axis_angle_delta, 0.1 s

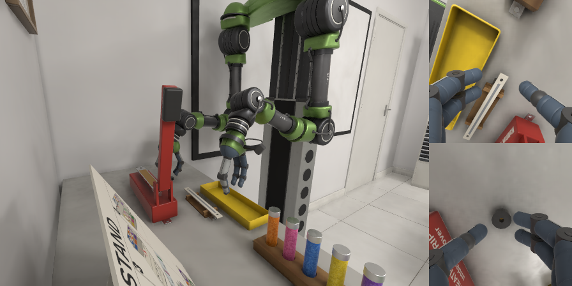R 454 -154 841, 0 0 -100, -99 13 0, 30, tips 0 -24 145, 12 23 147, -12 24 147. L 422 235 928, -1 0 -100, 92 39 0, 42, tips 0 30 146, 12 -29 147, -12 -29 147. Base. Camera 764 662 1176, -53 -81 -23, -84 54 2

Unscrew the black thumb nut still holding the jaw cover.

right position: 1.5 4.4 4.1; rotation: 0.00 0.04 1.00 1.5; gripper: 6.2; thumb: 0.0 -1.6 0.1; index: 0.0 1.6 0.0; middle: 0.0 1.5 0.0
left position: 0.0 0.0 0.0; gripper: 4.3; thumb: 0.0 0.0 0.0; index: 0.0 -0.1 0.0; middle: 0.0 -0.1 0.0
base: 0.0 0.0 0.0
